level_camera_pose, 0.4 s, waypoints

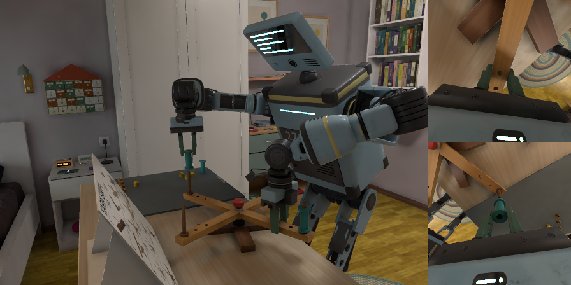R -98 268 1070, 1 100 3, -99 1 -10, 30. L 168 422 809, 1 100 0, 69 -1 73, 32. Base. Camera 482, -1 22 98, 100 3 0
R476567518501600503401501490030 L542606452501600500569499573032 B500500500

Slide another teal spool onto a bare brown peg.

R475568514502600503401502490021 L542605452500600501569499573023
